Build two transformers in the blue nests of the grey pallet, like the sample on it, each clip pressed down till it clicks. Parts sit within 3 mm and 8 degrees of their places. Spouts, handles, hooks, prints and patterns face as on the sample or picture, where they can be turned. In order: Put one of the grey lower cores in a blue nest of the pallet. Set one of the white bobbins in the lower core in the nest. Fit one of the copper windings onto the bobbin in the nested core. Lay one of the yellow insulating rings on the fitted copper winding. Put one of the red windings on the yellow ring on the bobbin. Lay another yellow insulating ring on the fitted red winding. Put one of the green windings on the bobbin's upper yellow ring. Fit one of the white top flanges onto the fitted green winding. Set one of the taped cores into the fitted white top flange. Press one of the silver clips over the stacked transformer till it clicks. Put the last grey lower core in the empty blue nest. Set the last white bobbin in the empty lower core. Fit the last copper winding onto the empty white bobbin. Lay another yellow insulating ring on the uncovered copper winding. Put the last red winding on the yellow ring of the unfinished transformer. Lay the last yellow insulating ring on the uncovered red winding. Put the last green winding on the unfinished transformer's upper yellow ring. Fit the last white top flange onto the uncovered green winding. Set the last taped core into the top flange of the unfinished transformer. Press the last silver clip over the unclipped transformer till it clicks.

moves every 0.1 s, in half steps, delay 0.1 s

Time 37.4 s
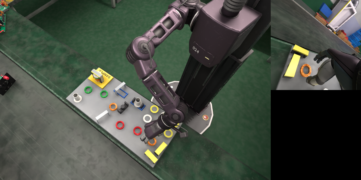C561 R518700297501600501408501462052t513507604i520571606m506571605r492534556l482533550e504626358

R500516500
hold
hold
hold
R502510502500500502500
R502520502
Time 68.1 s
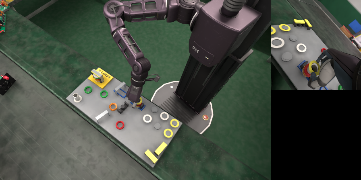C561 R502700344509599514457516411022t513516590i514562592m505537554r492534549l482534544e477631416

R505500506
R504500504498500500500
R504504502492500503500
R504506502487500507500
R502508502483500510500
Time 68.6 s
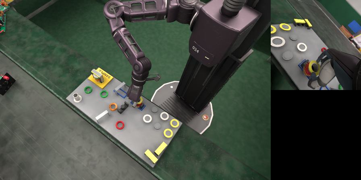C561 R502700345508599512457514411022t513516590i514562592m505537554r492534549l482534544e478632417

R502510502479500510500
R502514500481500508500
R502514500487500507500
R502510498492500505500
hold
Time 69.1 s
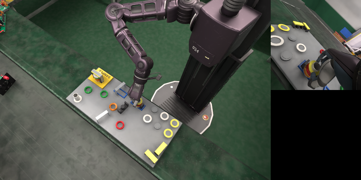C561 R502703345501600496457497410022t513516590i514562592m505537554r492534549l482534544e479639423

hold
hold
hold
R502500500t500501500i500497499
R502502500t501500500i500499500
Rt500498500i500502500
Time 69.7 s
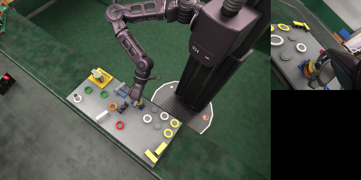C561 R502704345500600495456495410022t514516591i514562592m505537554r492534549l482534544e479640423

R502498500t498496500i500505500
R500486500t498494500i499507500m500500502r500500502l500500501
R498474500m500499505r500498502l500499503
R490460503t500498500m500499506r500499505
R482452506t501499500i500501499m500500505l500500503
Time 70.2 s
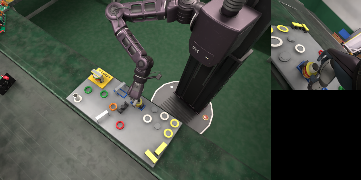C561 R502701345500600495456496410030t512510591i513569592m505536558r492533551l482533546e479638424

R477452508l500500502
R475458508m500500502
R480468506m500500501r500500501l500500501
R486478503r500500501
R494488503r500500501
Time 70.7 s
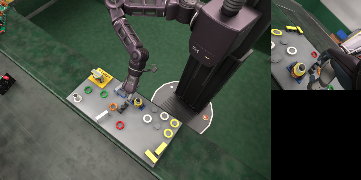C561 R496690347500600495456495410031t513509591i513569591m505536562r492533554l482533549e479630430

Rl501499501
hold
R502500498
hold
Rt500499503i499502505
Rt502494509i499508511
Rt502487512i500515512
